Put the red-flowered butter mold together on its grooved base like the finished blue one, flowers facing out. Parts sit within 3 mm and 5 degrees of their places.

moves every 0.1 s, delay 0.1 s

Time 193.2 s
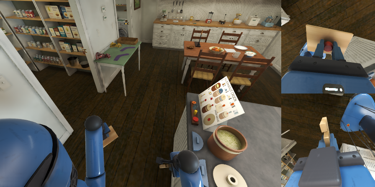C542 R542678299496597522507523403015e560661217 L444678339497597523579489561029e458661253 E522542

B534563421
B535563422
B534563422
B533561423
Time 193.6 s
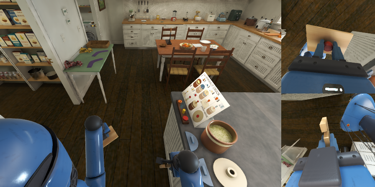C542 R542678299496597522507522403015e560661217 L444678339497597522579489561029e459661253 E522542

B532559426
B532558428
B530556430
B528554434
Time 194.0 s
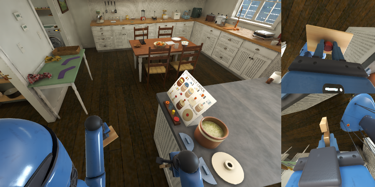C542 R542678299496597522507522403015e560661217 L444678338497597522579489561029e458661253 E522542

B526550438
B525547442
B523544446
B520540451
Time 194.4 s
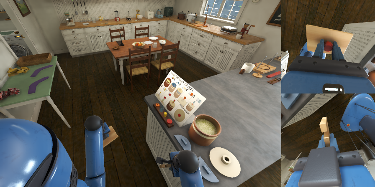C542 R542678299496597522507522403015e559661217 L444678338497597522579489561029e458661254 E522542

B518535456
B516531462
B513527467
B510522473
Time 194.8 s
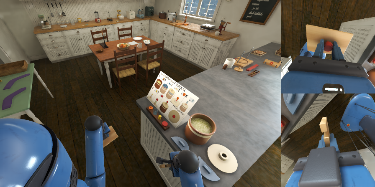C542 R542678298496597522507522403015e558661217 L444678338497597522579489561029e457661255 E522542

B508517479
B506512486
B503507492
B501503497
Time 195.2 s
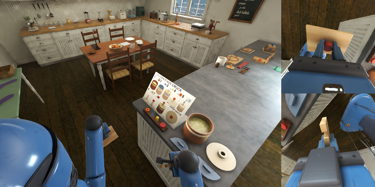C542 R542678298496597522507522403015e557661217 L444678338497597522579489561029e457661256 E522542

B502504500
B506508500
B509513500
B512519500
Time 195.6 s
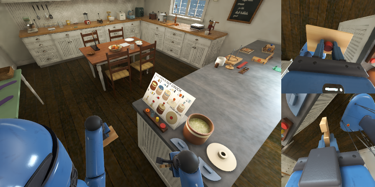C542 R541678299496597523507523403015e556661219 L444677339496597523579489561029e456661258 E522542

B515524500
B519528500
B521532500
B523536500
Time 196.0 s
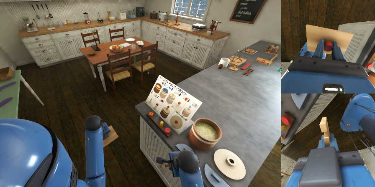C542 R542678299496597522507522403015e558661216 L444678338497597522579489561029e458661255 E522542

B526540500
B529544500
B531548500
B533550500
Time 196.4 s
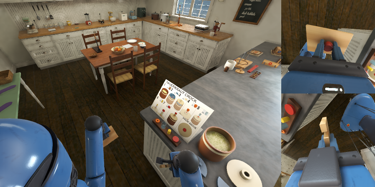C542 R541678299496597522507523403015e558661216 L444678339497597523579489561029e458661255 E522542

B534553500
B536555500
B537557500
B538558500
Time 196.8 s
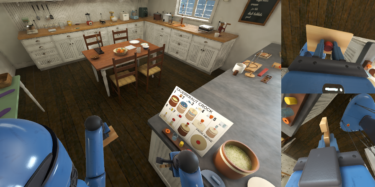C542 R542678299496597522507522403015e559661215 L444678338497597522579489561029e458661254 E522542

B538560499
B539560499
B540561500
B539560500
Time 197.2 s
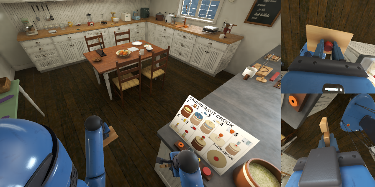C542 R542678299496597522507522403015e559661214 L444678338497597522579489561029e459661254 E522542

B538559500
B538558500
B538557500
B536555500
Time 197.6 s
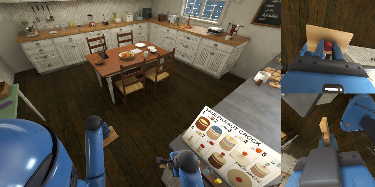C542 R542678299496597522507522403015e559661215 L444678338497597522579489561029e459661254 E522542

B534553500
B532551500
B531548500
B529544499
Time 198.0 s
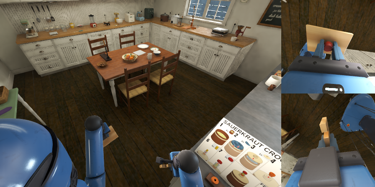C542 R542678298496597522507522403015e559661215 L444678338497597522579489561029e458661254 E522542

B526540499
B524536500
B521532500
B518528500
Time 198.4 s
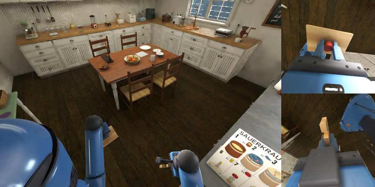C542 R542678298496597522507522403015e558661215 L444678338497597522579489561029e458661255 E522542

B515524500
B513519500
B509514500
B506509500
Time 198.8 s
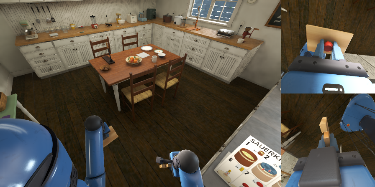C542 R542678298496597522507522403015e558661216 L444678338497597522579489561029e458661256 E522542

hold
B502502498
B503505494
B506510488
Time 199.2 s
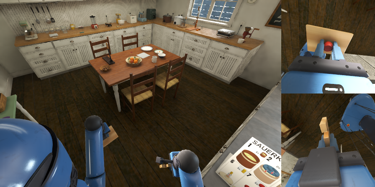C542 R542678299496597522507522403015e556661218 L444678338497597522579489561029e456661257 E522542

B510514482
B514519477
B516524472
B519527466
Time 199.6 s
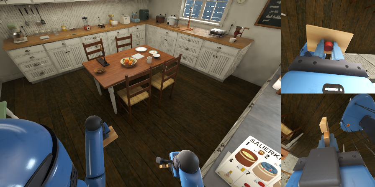C542 R542678299496597522507523403015e557661217 L444678339497597523579489561029e457661256 E522542

B522530461
B525534457
B527538452
B530541448
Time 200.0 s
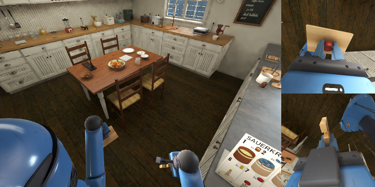C542 R542678299496597522507523403015e558661218 L444678339497597523579489561029e457661255 E522542

B532543445
B535546441
B537549437
B539551434
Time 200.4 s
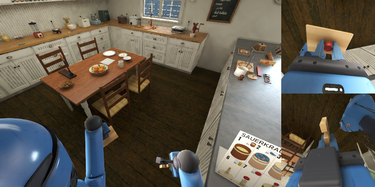C542 R542678299496597522507522403015e559661217 L444678339497597523579489561029e458661253 E522542

B540552432
B541554430
B542556429
B544556427
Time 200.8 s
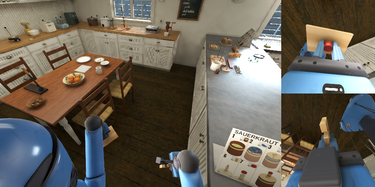C542 R542678299496597522507522403015e559661216 L444678338497597522579489561029e458661253 E522542

B545557426
B544558426
B544558425
B544557425
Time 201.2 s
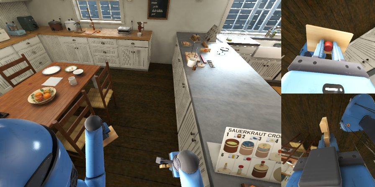C542 R542678299496597522507522403015e559661216 L444678338497597522579489561029e458661252 E522542

B544556427
B543555429
B542555429
B540553431
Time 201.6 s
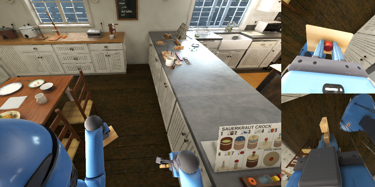C542 R542678299496597522507522403015e559661216 L444678338497597522579489561029e458661253 E522542

B539551434
B537549437
B535547440
B533545443
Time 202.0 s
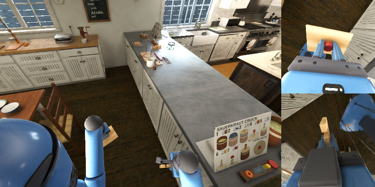C542 R542678298496597522507522403015e559661216 L444678338497597522579489561029e458661253 E522542

B531542447
B528538451
B525534456
B522531460
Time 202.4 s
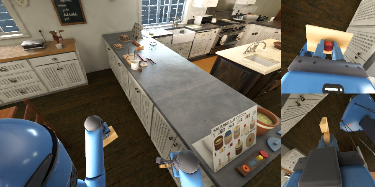C542 R542678298496597522507522403015e559661216 L444678338497597522579489561029e458661254 E522542

B520528465
B517524470
B514520476
B510516481
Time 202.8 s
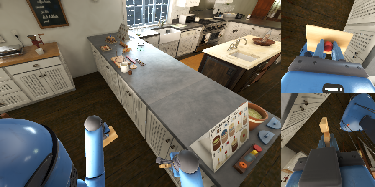C542 R542678298496597522507522403015e558661217 L444678338497597522579489561029e457661255 E522542

B507511486
B504506491
B502503497
B502502500
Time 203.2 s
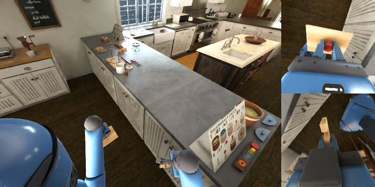C542 R542678298496597522507522403015e557661217 L444678338497597522579489561029e457661256 E522542

B503504500
B505508500
B508512500
B510515500
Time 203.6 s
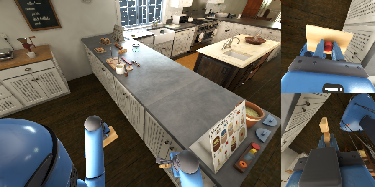C542 R541678299496597522507523403015e556661218 L444678339496597523579489561029e456661257 E522542

B512518500
B514521500
B516524500
B517526500
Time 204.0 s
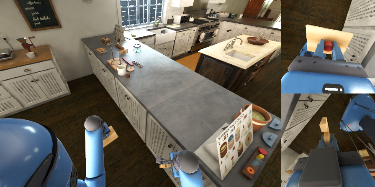C542 R542678299496597522507522403015e557661217 L444678338497597522579489561029e457661256 E522542

B519529500
B521532500
B523536500
B525538500
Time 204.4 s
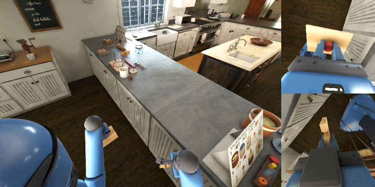C542 R542678299496597522507523403015e558661216 L444678339497597523579489561029e457661255 E522542

B527540500
B528543500
B530545500
B531547500
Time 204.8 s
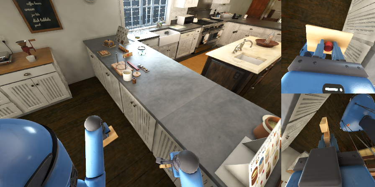C542 R542678299496597522507522403015e558661215 L444678338497597522579489561029e458661255 E522542

B532549500
B534551500
B535553500
B536555500
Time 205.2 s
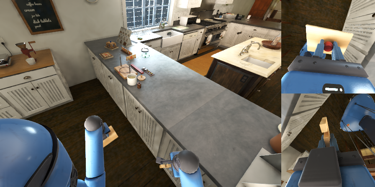C542 R542678299496597522507522403015e559661215 L444678338497597522579489561029e458661254 E522542

B537556500
B538557500
B538558500
B539559500
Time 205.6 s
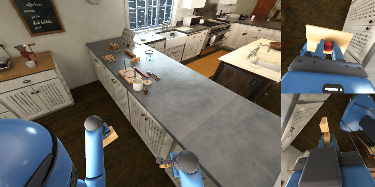C542 R542678299496597522507522403015e559661214 L444678338497597522579489561029e459661254 E522542

B540560500
B540561500
B540562500
B541562500
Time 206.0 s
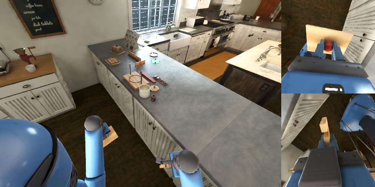C542 R542678299496597522507522403015e559661214 L444678338497597522579489561029e459661254 E522542

B542562500
B541562500
B541562500
B541561500
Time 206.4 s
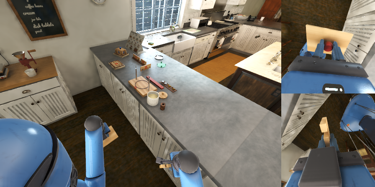C542 R542678299496597522507522403015e559661214 L444678338497597522579489561029e459661253 E522542

B540561500
B539561500
B539559500
B539558500
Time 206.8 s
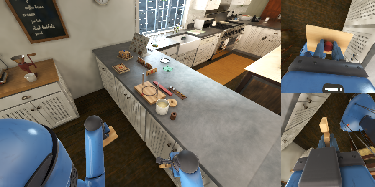C542 R542678299496597522507522403015e559661214 L444678338497597522579489561029e459661253 E522542

B538557500
B537556500
B536555500
B535553499
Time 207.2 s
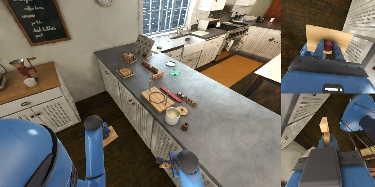C542 R542678298496597522507522403015e559661214 L444678338497597522579489561029e458661254 E522542

B534551499
B533550500
B531548500
B530545500
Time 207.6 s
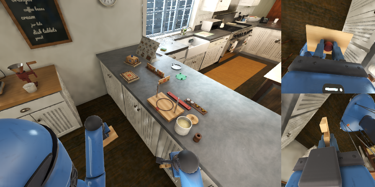C542 R542678299496597522507522403015e559661215 L444678338497597522579489561029e458661254 E522542

B528543500
B527541500
B525538500
B523535500
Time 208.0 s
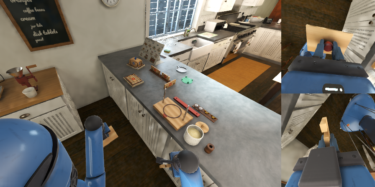C542 R542678299496597522507522403015e558661215 L444678338497597522579489561029e458661254 E522542

B522533500
B520530500
B518527500
B516524500
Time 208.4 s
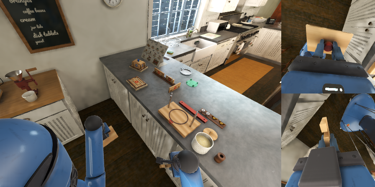C542 R542678298496597522507522403015e558661216 L444678338497597522579489561029e458661255 E522542

B514521500
B512518500
B510515500
B508512500
